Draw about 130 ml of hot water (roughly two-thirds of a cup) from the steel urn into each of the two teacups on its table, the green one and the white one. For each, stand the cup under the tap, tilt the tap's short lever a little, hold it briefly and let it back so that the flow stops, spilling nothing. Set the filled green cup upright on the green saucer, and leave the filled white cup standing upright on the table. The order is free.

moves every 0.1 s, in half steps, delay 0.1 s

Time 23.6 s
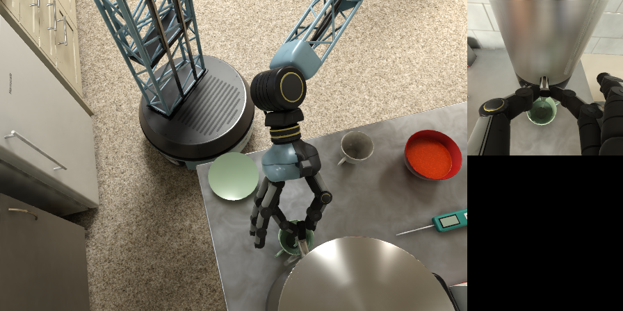C567 R526672284518555418402500479013t500481675i530595677m500517678r470595676e566628443

hold
hold
hold
hold
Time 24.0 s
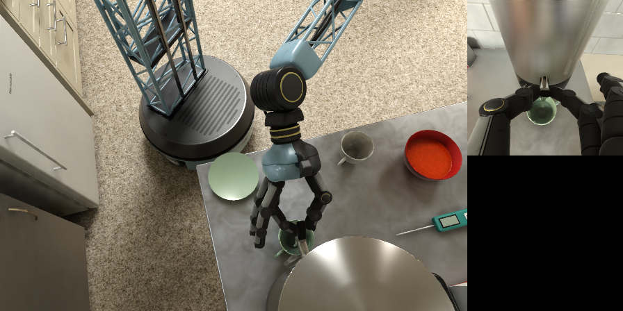C567 R526672284518555418402500479013t500481675i530595677m500517678r470595676e566628443

hold
hold
hold
hold
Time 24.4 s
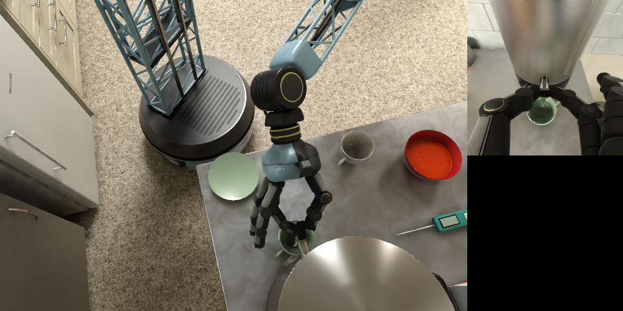C567 R526672284518555418402500479013t500481675i530595677m500517678r470595676e566628443

hold
hold
hold
hold
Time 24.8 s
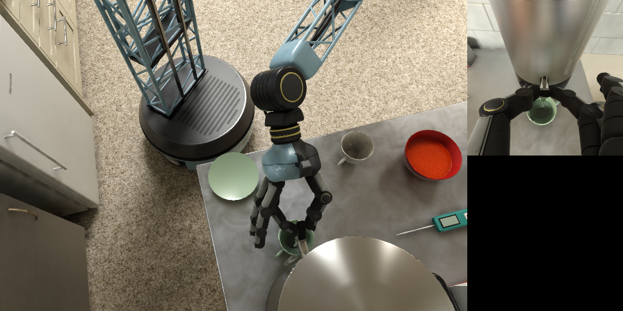C567 R526672284518555418402500479013t500481675i530595677m500517678r470595676e566628443

hold
hold
hold
hold
